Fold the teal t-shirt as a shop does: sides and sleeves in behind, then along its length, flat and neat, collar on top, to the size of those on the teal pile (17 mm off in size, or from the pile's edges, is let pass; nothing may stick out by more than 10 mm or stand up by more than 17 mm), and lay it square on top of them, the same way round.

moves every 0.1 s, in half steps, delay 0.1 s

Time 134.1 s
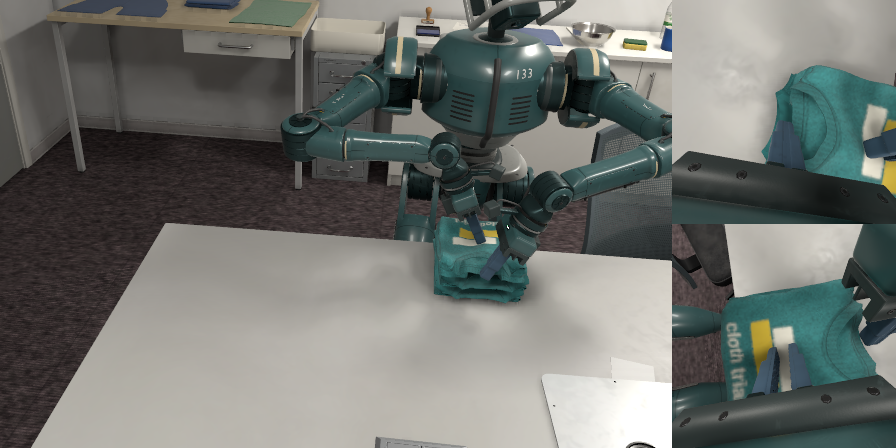C531 R584691558543590492495494400014e488644582 L581695530457590503506500600000e674629554

R499512498 L500514500
R500508500 L500512500
R500504500
hold
hold
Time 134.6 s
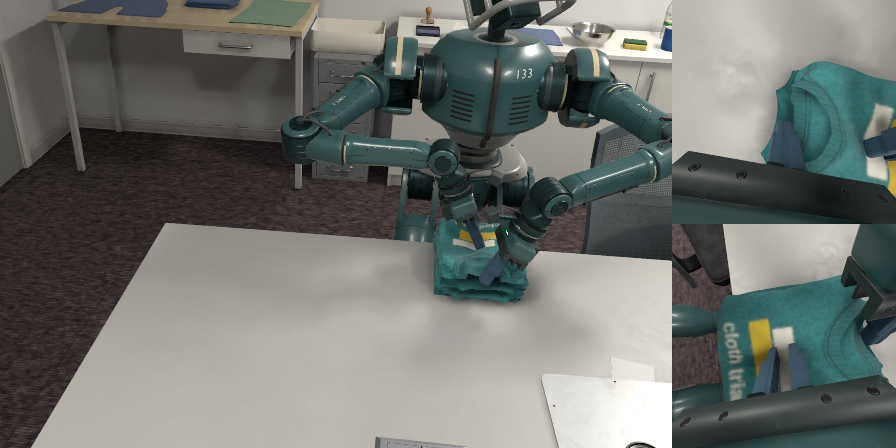C531 R584693558544590492495494400014e487645582 L581697530457590502506500600000e674629554

hold
L500506500
R500504500 L500508500
L499508498
L500508496
L499508494
L499508489
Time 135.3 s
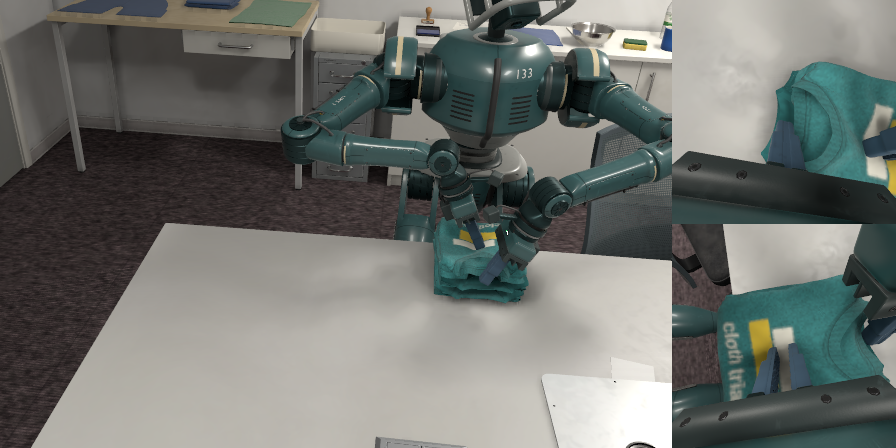C531 R584693558544590492495494400014e487646582 L581697530457590503506500600000e674630554

L499508487
L499508487
L501508486
L501508486
L501508486
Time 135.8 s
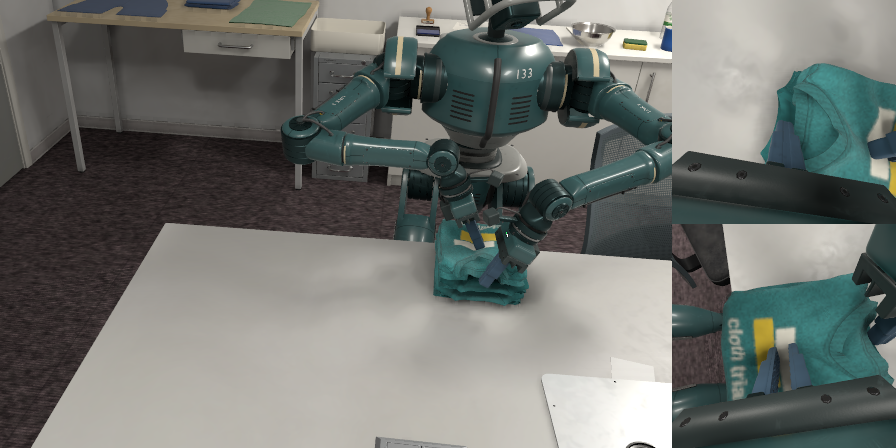C531 R583693558544590492495494400014e487646582 L581697527456590503506500600000e673630554

L499508487
L499508487
L500506488
L502506487
L501508486
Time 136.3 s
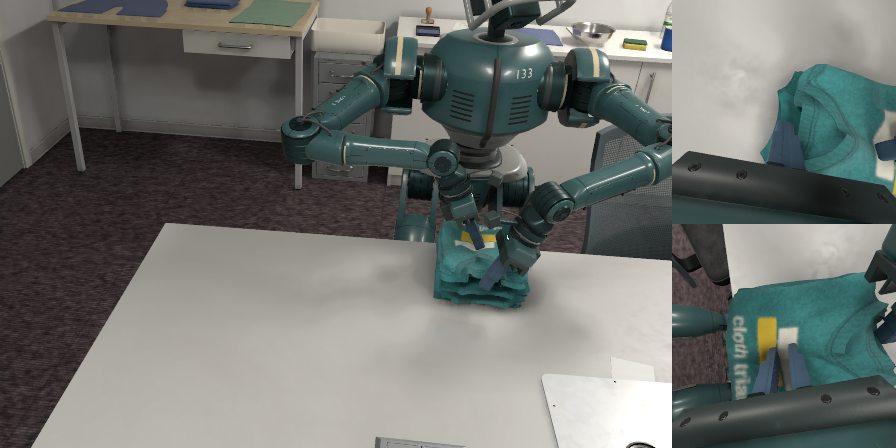C531 R584693558544590492495494400014e487646582 L581697525456590503506500600000e671631553

L500508488
L501508490
hold
hold
hold
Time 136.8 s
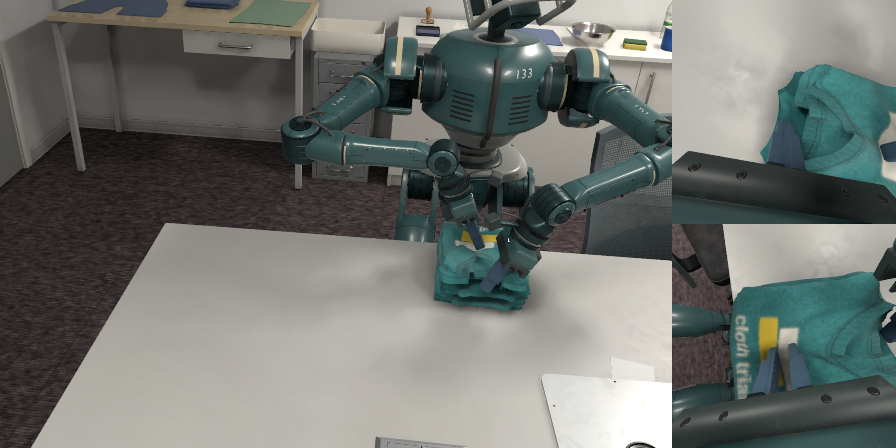C531 R584693558544590492495494400014e487646582 L581697523456590503506500600000e671631553

hold
R499500494 L503500496
R499500489 L503492496502498499500
R499498487 L503484498503498498500
R501498486 L504478503503500496500
R499500487 L505478504
R499500489501500502506 L506476503503500498510
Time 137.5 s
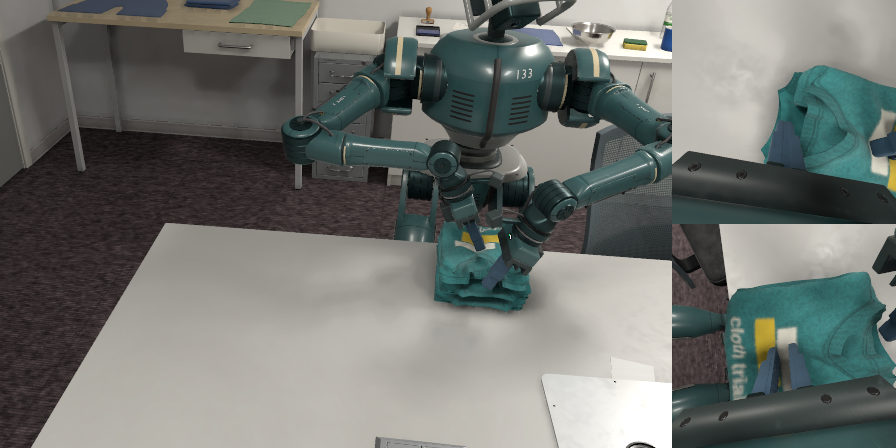C531 R583693555544590493495494400014e488645581 L582693523458591504506498600000e671629553

R497492490 L511474503505500497500
R493484492504500503509e502484495 L514476504504500495515
R488480491505500502500e498480497 L515478506504500495500
R487476489506500503506 L515476506504500495509
R483474486505500504500 L517478509504500495500
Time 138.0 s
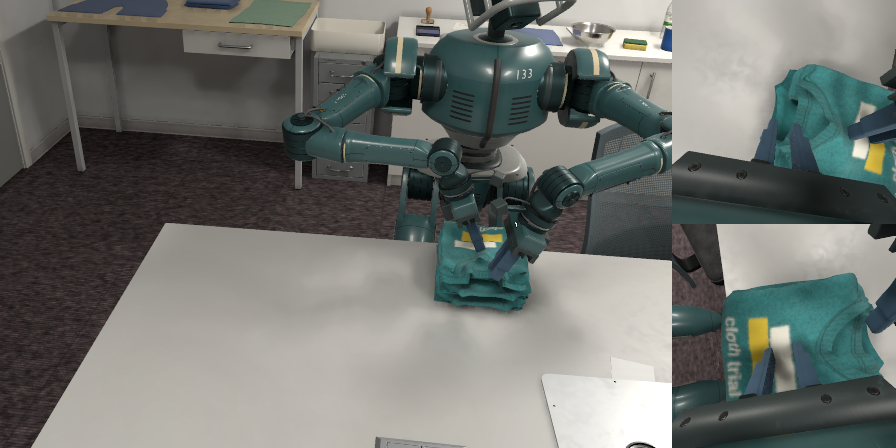C531 R581689553542591496495498400030e488641580 L585687524461592508505494600022e673625554

R481474483505500504505 L518478508505500497509
R479478479507500505500 L520480507505500497500e512482505
R476478477509498504506 L521484509504500495509
R474480473507498505500 L521488509504500495500
R472482470507500505506 L520490507504500495510
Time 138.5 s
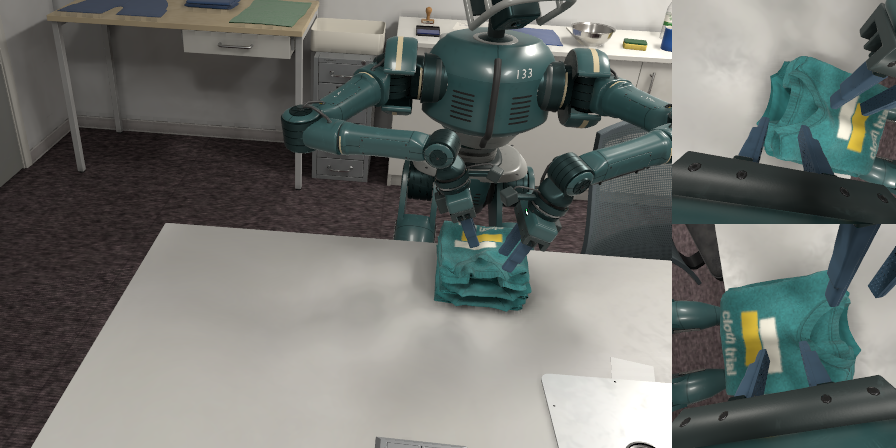C531 R576682547539592502496504400043e488637580 L590681527465593511505490599045e676621555

R473486469507500505500 L520492507504500495500
R475490468507498505506 L517494506505500497510
R478494469507498505500 L515496506505500497500
R479496471507500505506 L514498504504500495509
R482498471507500505500 L511502503504500495500
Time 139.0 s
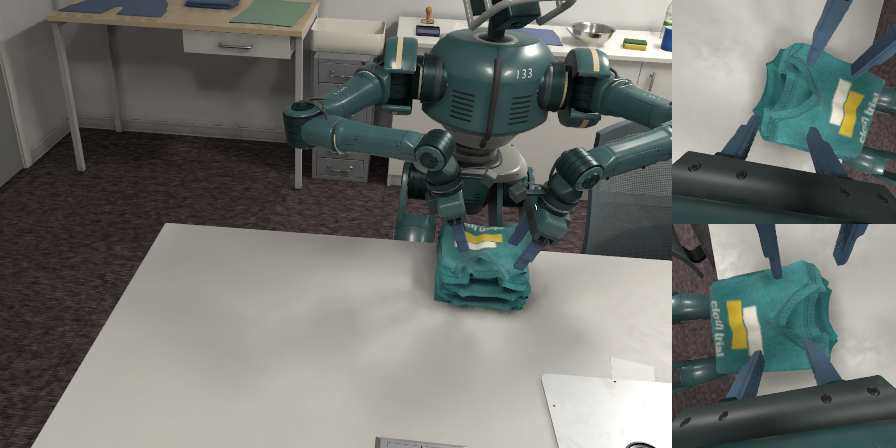C531 R569679539534593510496512401059e490635578 L595680528468593516505485599068e678620556

R487502473507500505505 L509504504504500495500
R491506475505500504500 L506506503
R493506479505498504506 L504506503503500498500
R496504481505500504500 L503506501503500498500
R498504485504500503500 L501506502
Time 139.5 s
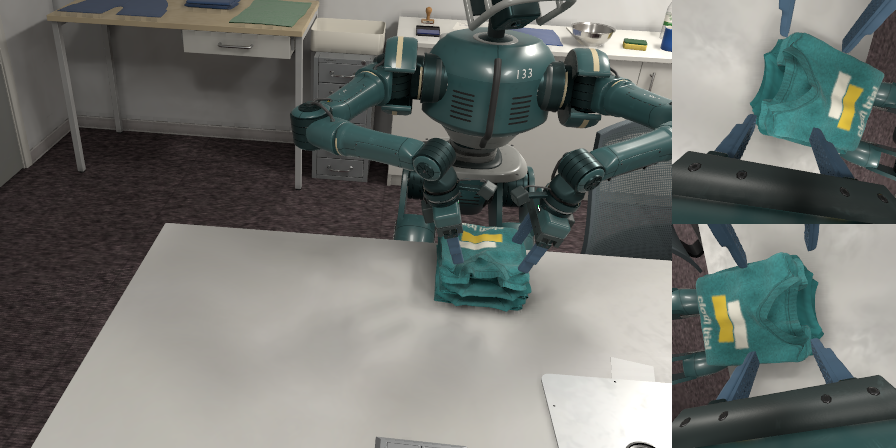C531 R566680533531594516496518402072e495634574 L597681529471594519504482598072e678621556

R500504491 L501504502502500499500
hold
hold
hold
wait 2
L498500501
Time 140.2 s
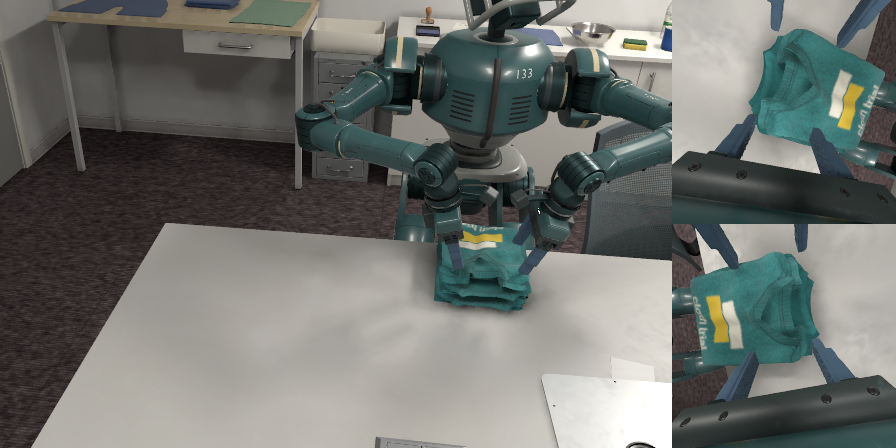C531 R566681531530594517496519402072e496635574 L597681529471594520504481598072e678621556

hold
hold
hold
R500506500 L500506500
R500512500503500501500 L500512500502500499500
R500516500 L501516497
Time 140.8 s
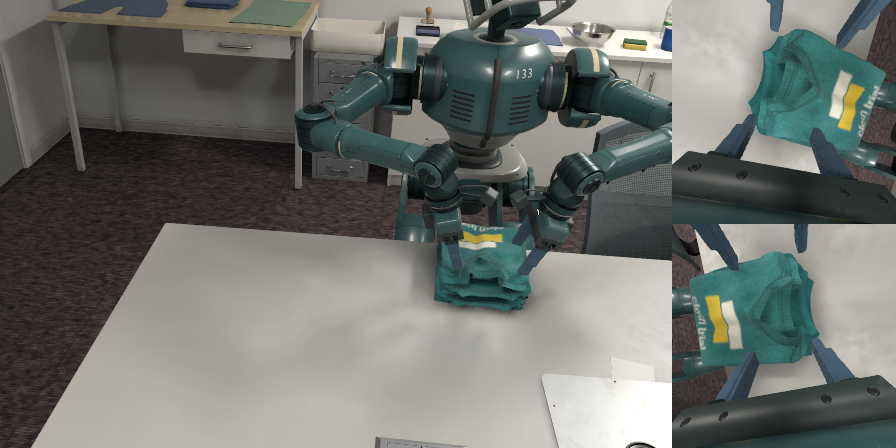C531 R565682531530594517496519402072e496635574 L597683529472594520504480598072e677621555

R502518499504500500503 L501518497503500501503
R501520497 L501520497504500500500
R501522497504500500500 L501522497504500500500
R501522497 L501522497
R501522497503500501500 L501522497503500501500
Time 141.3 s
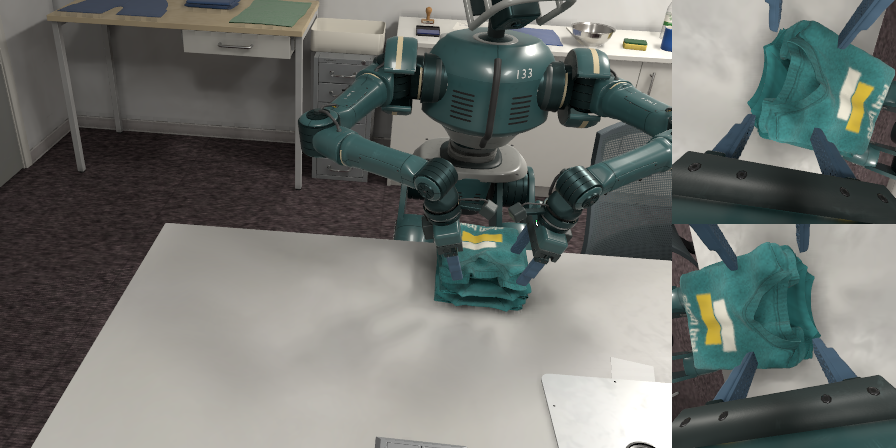C531 R566687530530593521496523403075e498638573 L597688529472593523504477597075e676625555

R502522499503500501500 L501522497504500500500
R502520499504500500500 L502520499
R501516497 L500516500502500499500
R501512497 L499512498502500499500
R500508500
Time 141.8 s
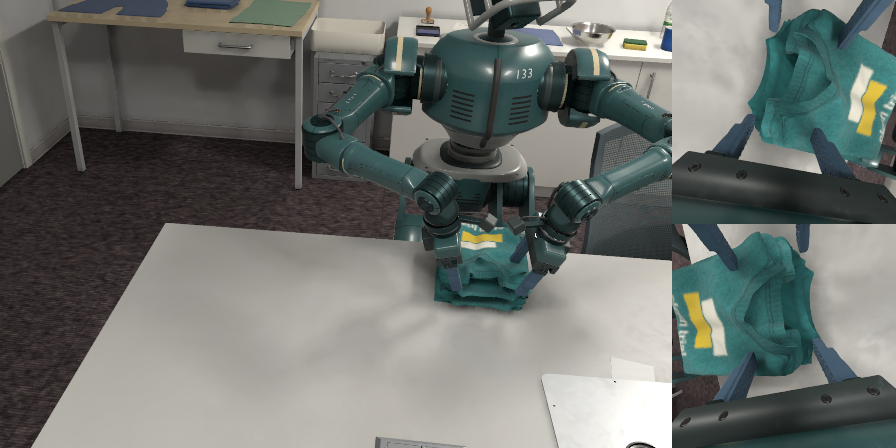C531 R566692530530593523496525403075e499640572 L597693528472593526504474597075e675628554

hold
hold
R500500500500500500494 L500500500500500500494
L500502500
hold
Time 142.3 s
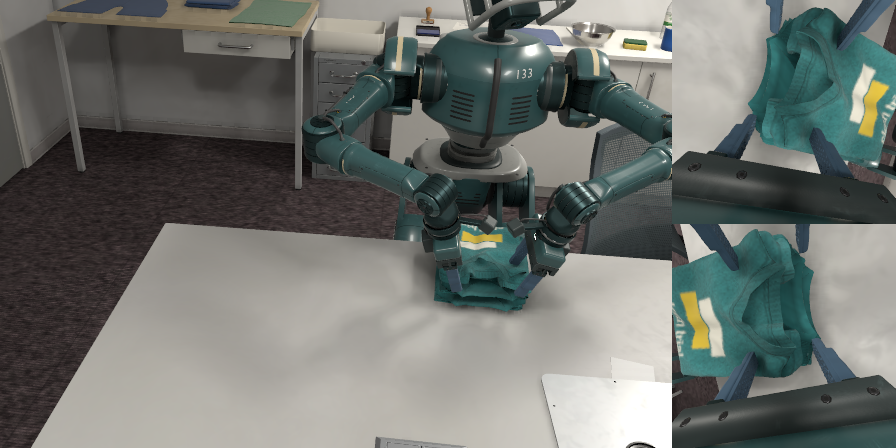C531 R566693530530593523496525403069e499640572 L597693528472593526504474597069e674628554

R500502500
R500502500500500500493 L500500500500500500493
L501502502
R500500500502500499493 L501502502500500500493
R498502501
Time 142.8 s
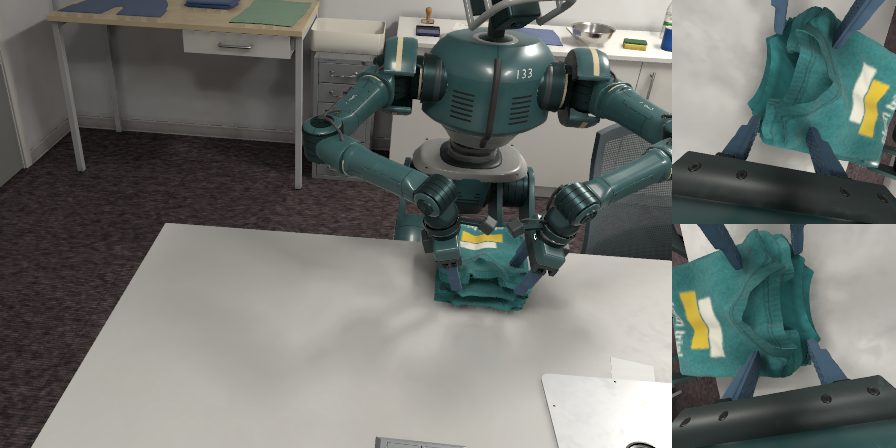C531 R566693530530592524496526403055e499641572 L597694528472593526504474597055e675628554

R499502503500500500500
hold
hold
hold
hold
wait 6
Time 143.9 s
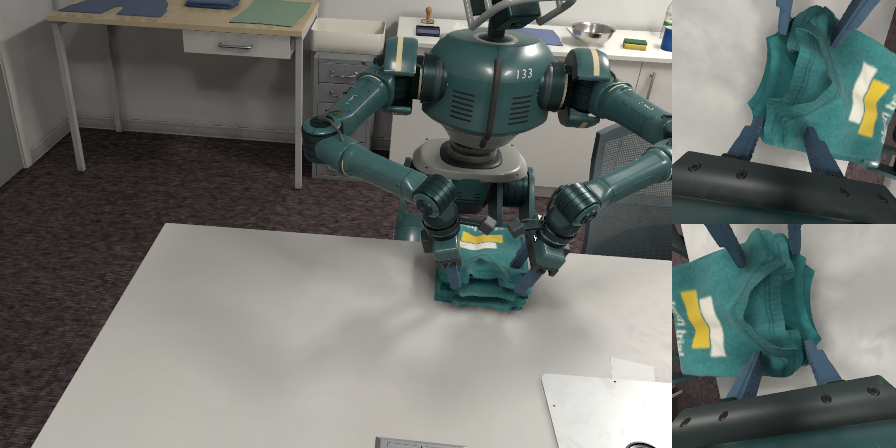C531 R566693531530592524496526403055e499641573 L597694528472593526504474597055e675628554

hold
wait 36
R500500500500500500493 L500502500500500500492
L499502503
R501500502500500500490 L499500503500500500490
R499500503 L499500503
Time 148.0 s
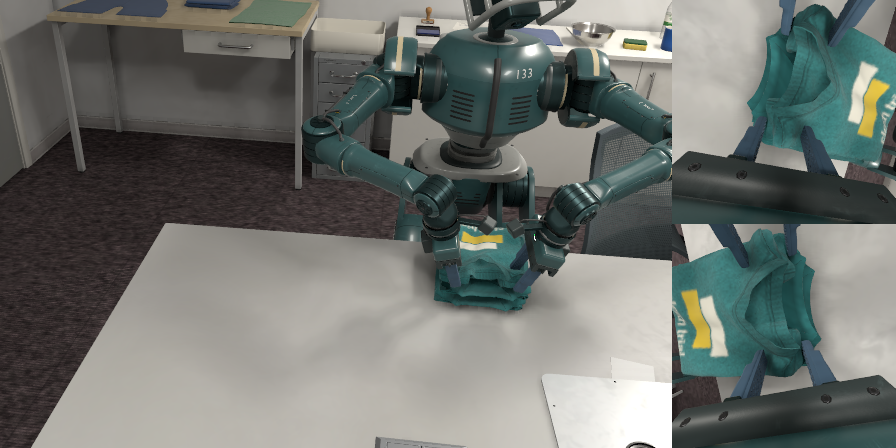C531 R566693531530592524496526403041e499641573 L597694529472593526504474597039e675628554

R499500503500500500491 L499500503500500500494
R500500504 L500500504
R500498504500500500493 L500498504500500500493
R500498504 L500498504
R500498504500500500493 L500498504500500500493
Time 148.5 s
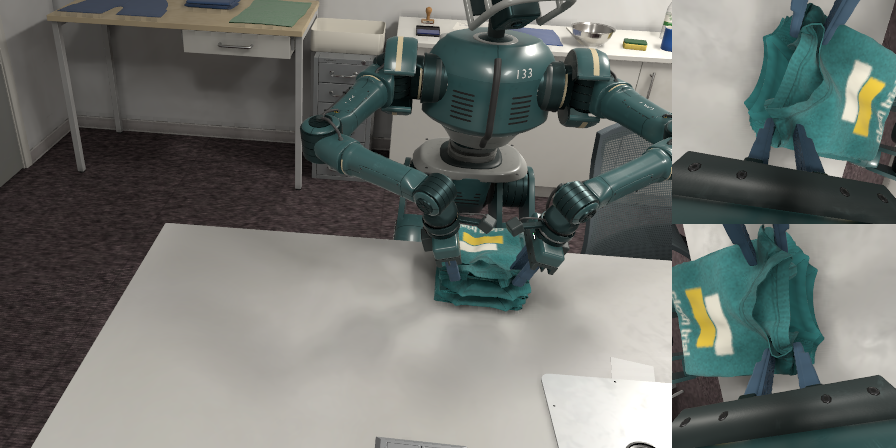C531 R566693532530592524496526403026e498641573 L597693530472592526504474597026e675628554

R500500504 L500500504
R500500504500500500492 L500500504500500500492
R500500504 L500498504
R499500507500500500493 L500498504500500500493
R499500507500500500494 L500500504500500500493
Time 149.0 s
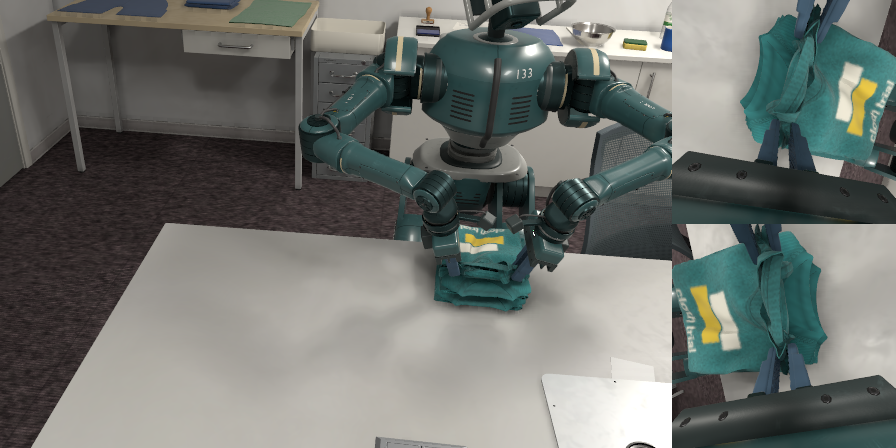C531 R566692533530592524496526403009e497640574 L597693531472592526504474596010e676627555

R498502505 L500500504500500500495
L501502502500500500495
L500502500500500500495
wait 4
R500498500498500501500 L502496499497500499500
R500492500497500502500 L502490499496500500500
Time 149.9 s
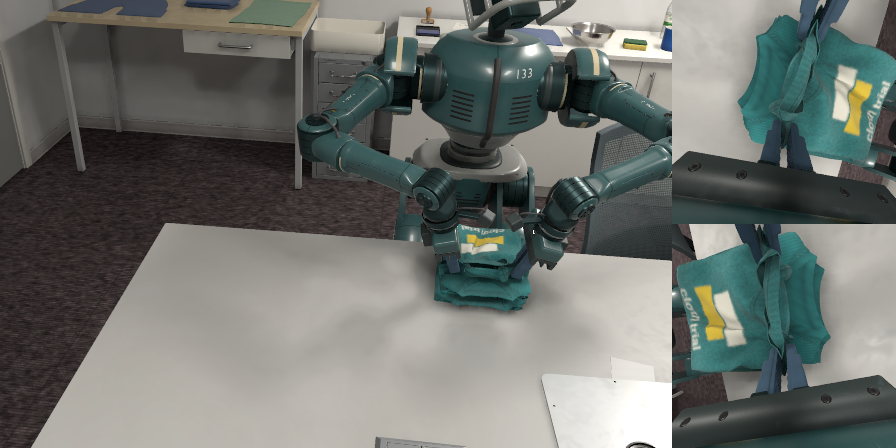C531 R566691534531592523496526403009e496640574 L597692532472592526504474597009e677627555

R498486501494500501500 L500484500494500501500
R498482501491500500500 L500480500491500500500
R500478500491500500500 L499478503491500500500
R501476502491500500500 L500476504491500500500
R500474504491500500500 L500474504491500500500
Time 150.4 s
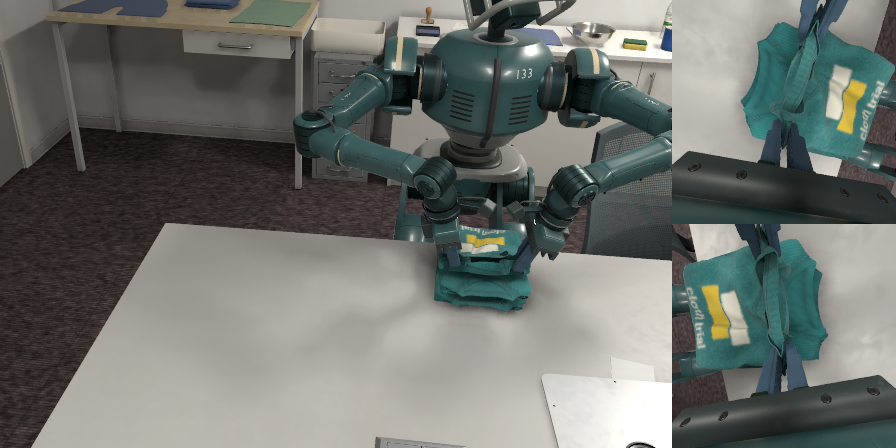C531 R566687534530594517496519402009e494637575 L597687532471594519504481598009e679623556

R500474509490500499500 L499474507491500500500e507474505
R501474511488500500500 L500474509488500500500
R500474512489500501500 L501474511488500500500
R501476513491500500500 L502476512489500501500
R501478513491500500500 L501478513491500500500
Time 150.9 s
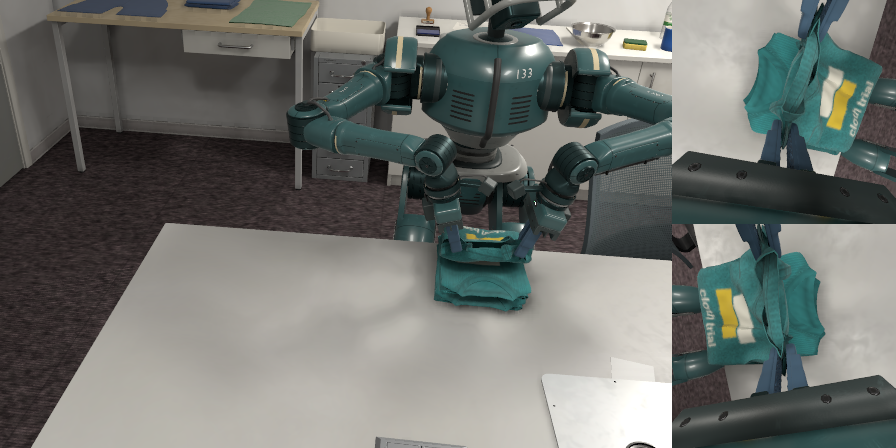C531 R566679537529595507496509400009e490634577 L597680535471595509504491600009e683617558

R501480513491500500500 L501480513491500500500
R501482513493500499500 L502482512491500500500
R500484512493500499500 L502484512493500499500
R499488510 L501488511496500500500
R501494506498500501500 L500494504
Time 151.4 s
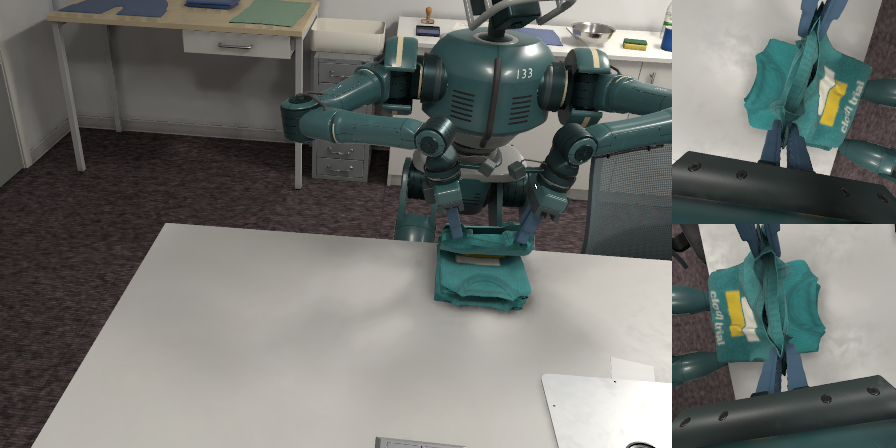C531 R566674540529596499496501400009e487632580 L598675538471596502504499600009e685614560

L500498500
R500500500
L500500500497500499500
hold
hold
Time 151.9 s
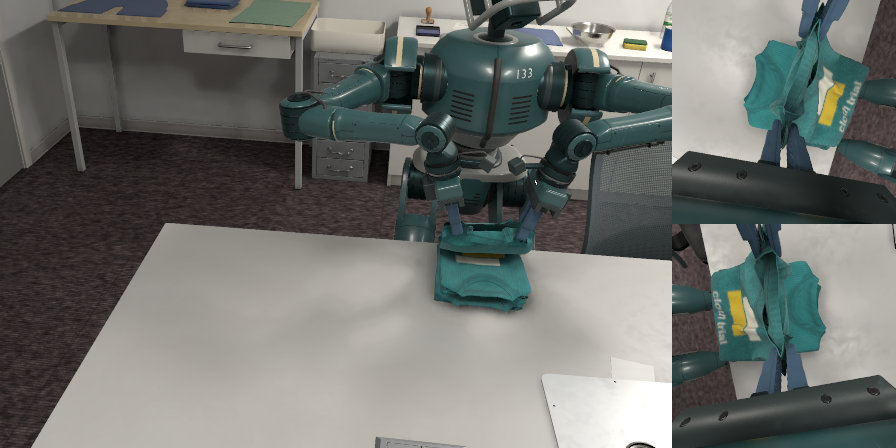C531 R566674541529596499496500400009e487632580 L598675538471596501504500600009e685614560

R500496504 L500496504
R499490507 L500490509
R500486509 L501486511
R501486511 L501484511
R501486511 L500486509
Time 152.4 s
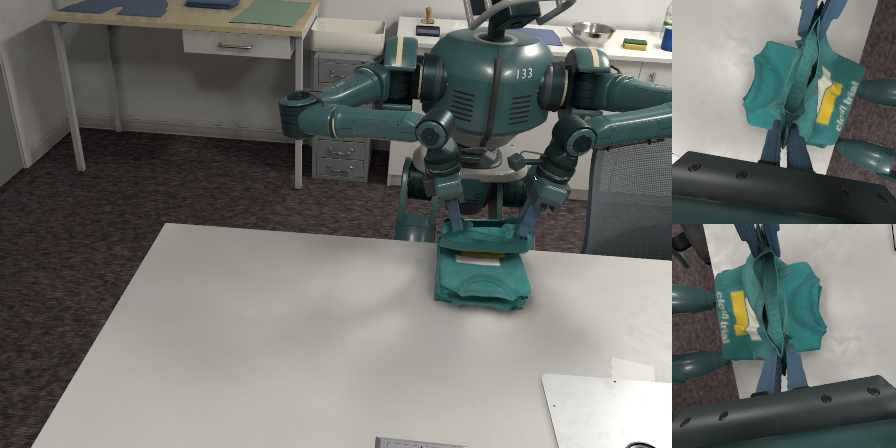C531 R567672542529596499496500400009e487631580 L598673540471596501504500600009e686612561

R500488509500500500540 L500488509500500500540
R500494504500500500540 L501494506500500500540
R500498500500500500540 L501498502500500500540
R500500500500500500540 L500500500500500500540
R500500500500500500536 L500500500500500500537
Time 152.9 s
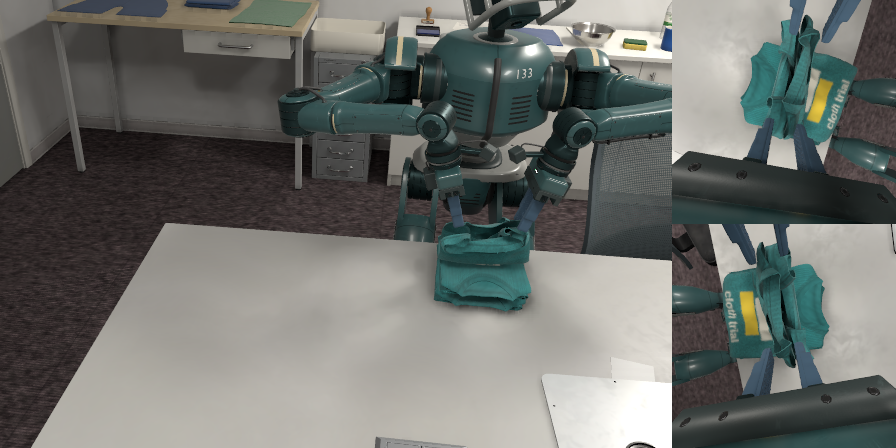C531 R567670544529596499496500400038e486630580 L598670542471596501504500600037e687612561

hold
hold
hold
hold
hold
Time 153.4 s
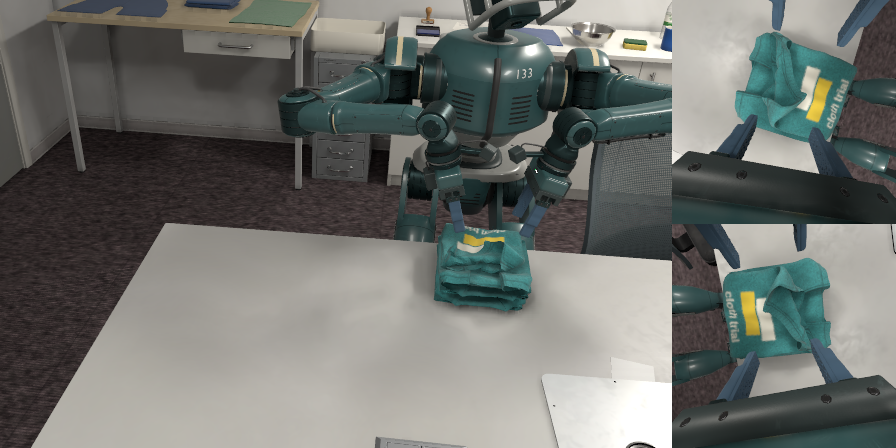C531 R567670544529596499496500400070e486630580 L598670542471596501504500600070e687612561

hold
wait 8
R499500489503500498493 L497500490505500502493
R500502479507500496485 L495502480509500504485
R500504472509500495500e509502492 L494506473511500503500
R499506470511502496487e514500488 L496506472512500505489
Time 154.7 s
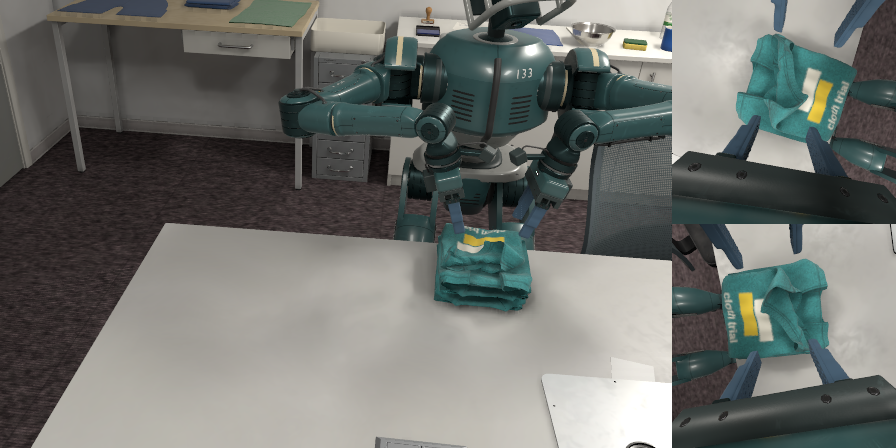C531 R566670541531595502496504400055e488630579 L598671539469595505504496600055e685613560

R501508469513502495500 L495506471514498504500e486516492
R503508469515502494492 L492508470515498506493
R503508469515502494500 L491508471516498507500
R501514469517502493492 L492516473517498506492
R503514473517502493500 L491514475517498506500
